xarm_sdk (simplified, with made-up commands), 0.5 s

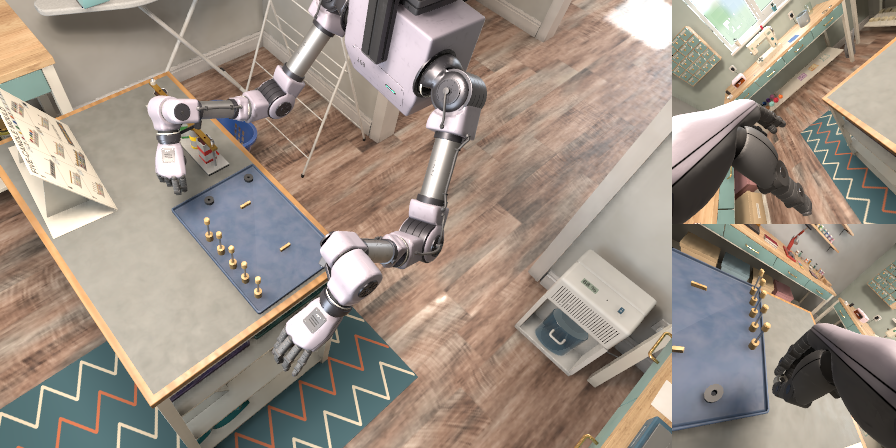R 579 -202 135, 1 0 -100, 44 90 0, 9, tips 14 34 124, 21 56 126, 5 58 125, -12 43 56, -28 40 51. L 592 425 293, 0 0 -100, -100 0 0, 96, tips 15 12 123, 26 -105 124, 5 -106 125, -16 -106 122, -40 -102 103. Base. Camera 843 734 1292, -40 -42 -82, -80 59 9
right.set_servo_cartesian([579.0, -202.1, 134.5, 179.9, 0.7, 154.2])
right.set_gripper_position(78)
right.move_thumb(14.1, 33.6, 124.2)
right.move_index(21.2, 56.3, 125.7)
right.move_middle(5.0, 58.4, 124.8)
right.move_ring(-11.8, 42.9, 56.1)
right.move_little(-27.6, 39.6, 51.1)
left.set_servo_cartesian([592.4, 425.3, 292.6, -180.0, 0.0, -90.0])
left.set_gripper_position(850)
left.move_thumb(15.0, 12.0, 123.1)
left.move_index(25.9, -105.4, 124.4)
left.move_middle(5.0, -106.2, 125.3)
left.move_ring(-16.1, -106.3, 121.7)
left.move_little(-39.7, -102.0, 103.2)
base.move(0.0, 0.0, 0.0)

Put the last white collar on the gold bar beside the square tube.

right.set_servo_cartesian([528.5, -239.5, 161.9, 179.8, -0.1, 135.3])
right.set_gripper_position(0)
right.move_thumb(16.4, 48.1, 119.2)
right.move_index(20.3, 47.9, 122.7)
right.move_middle(5.0, 52.9, 122.2)
right.move_ring(-11.6, 42.3, 55.8)
right.move_little(-27.5, 39.8, 50.9)
left.set_servo_cartesian([592.3, 425.1, 292.5, -180.0, 0.0, -90.0])
base.move(-0.2, 0.1, 0.0)
